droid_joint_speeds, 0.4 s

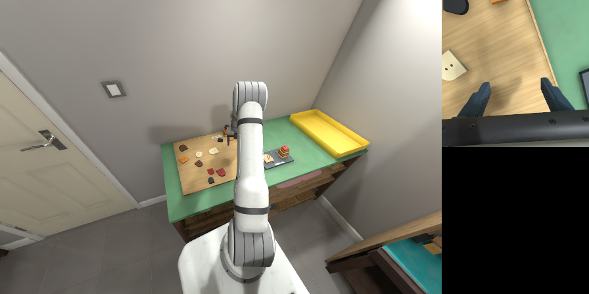R joints 26 46 89 -1 45 -2, 601 -267 904, 0 -1 -100, -41 -91 1, 76. Torso joints 544. Base. Head -25 45. Camera -2 115 1578, 64 -30 -71, -42 -91 0

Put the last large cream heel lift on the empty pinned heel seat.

[-0.34, 0.17, -0.12, 0.01, -0.04, -0.57, 0.31, 0.000, 0.000, 0.000, 0.000, 0.00, 0.00]
